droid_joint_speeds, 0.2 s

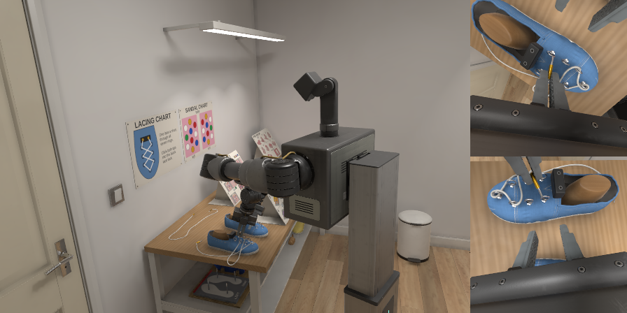R joints 77 26 -110 91 -31 1 34, 540 -56 88, 8 57 -81, 88 34 33, 36. L joints 86 -4 -117 93 -73 -22 -45, 497 31 95, 30 11 -95, -77 -56 -31, 5. Torso joints 846. Base. Camera -529 1066 852, 68 -69 -25, -72 -69 -7

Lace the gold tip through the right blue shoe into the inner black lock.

[-0.04, 0.02, 0.01, -0.08, 0.09, 0.15, -0.13, 0.65, 0.06, -0.13, -0.12, -0.12, -0.03, 0.21, 0.12, 1.00, -0.003, 0.000, 0.000, 0.00]
